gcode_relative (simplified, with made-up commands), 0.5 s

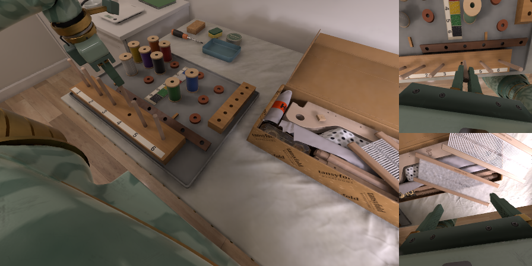R 537 -430 323, 0 0 -100, 0 -100 0, 110. L 346 429 185, 16 -4 -99, -29 -96 -1, 11. Base. Head 36 57. Camera 194 42 463, 44 32 -84, 59 -80 0

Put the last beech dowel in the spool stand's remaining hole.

T2 G91 G1 X-12.1 Y7.7 Z-13.3 A-0.1 B-0.1 C0.4 S0.0
